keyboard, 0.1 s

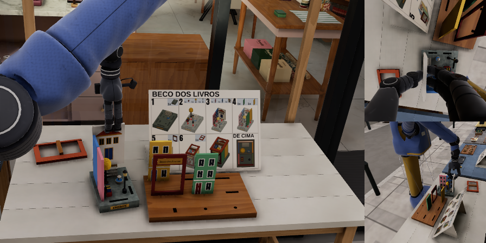R -172 780 1326, 2 100 -3, 31 -3 -95, 1, tips 0 -14 176, 15 10 178, -15 11 178. Base. Camera 993, 4 49 87, 100 -8 0

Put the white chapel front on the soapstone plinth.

> f3 x1
